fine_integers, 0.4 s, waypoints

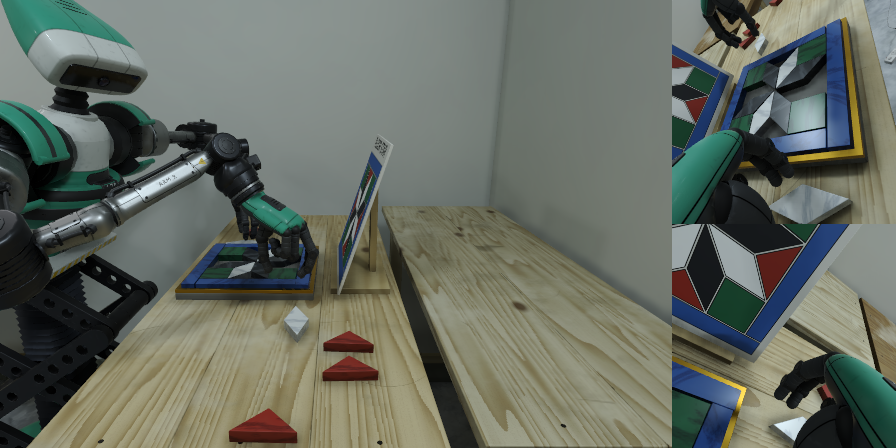R 560 -223 877, -1 0 -100, 98 -19 -1, 48, tips 15 15 124, 24 78 125, 7 78 125, -10 40 66, -21 39 60. L 418 105 844, 0 1 -100, -50 87 0, 43, tips 15 -18 124, 24 -76 125, 6 -76 126, -10 -40 66, -22 -39 60. Base. Camera 652 -926 1155, -1 96 -27, 100 1 0
55973,-22329,87675,-24177,-19986,98,4783,1452,1539,12419,2399,7834,12546,660,7810,12510,-966,4021,6627,-2101,3868,5995,41788,10487,84354,-8103,30349,81,4310,1495,-1777,12429,2369,-7584,12548,631,-7589,12562,-1005,-3998,6572,-2154,-3876,5952,0,0,0

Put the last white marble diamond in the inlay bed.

58248,-29849,84918,-24976,-19008,64,4826,1463,1515,12419,2397,7878,12547,657,7816,12506,-972,3987,6592,-2077,3860,6000,41804,10503,84359,-8103,30348,86,4250,1508,-1752,12430,2366,-7582,12545,627,-7587,12558,-1009,-4006,6580,-2107,-3916,5921,2,1,-2
